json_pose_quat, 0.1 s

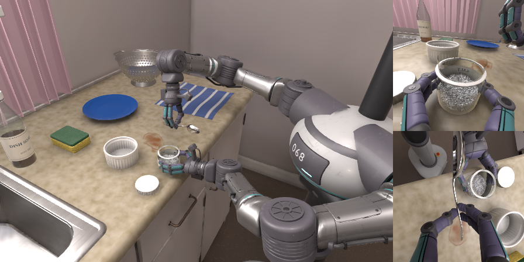R 348 -255 83, 4 35 -94, 82 53 23, 0, tips 0 -6 95, 8 3 96, -8 4 95. L 379 -186 24, 69 -71 -15, -72 -69 0, 51, tips 0 32 95, 8 -30 96, -8 -30 96. Camera 482 349 485, -26 -79 -56, -96 29 4
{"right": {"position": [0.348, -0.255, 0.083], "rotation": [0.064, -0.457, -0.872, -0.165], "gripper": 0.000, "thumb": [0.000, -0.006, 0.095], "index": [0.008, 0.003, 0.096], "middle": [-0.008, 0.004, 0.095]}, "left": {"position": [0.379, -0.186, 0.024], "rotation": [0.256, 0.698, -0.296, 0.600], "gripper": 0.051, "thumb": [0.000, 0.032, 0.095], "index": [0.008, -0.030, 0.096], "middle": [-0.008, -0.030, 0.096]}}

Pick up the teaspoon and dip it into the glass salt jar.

{"right": {"position": [0.347, -0.249, 0.088], "rotation": [0.103, -0.544, -0.812, -0.183], "thumb": [0.000, 0.003, 0.091], "index": [0.008, -0.007, 0.090], "middle": [-0.008, -0.003, 0.092]}, "left": {"gripper": 0.037, "thumb": [0.000, -0.006, 0.080], "index": [0.008, 0.002, 0.087], "middle": [-0.008, 0.002, 0.087]}}
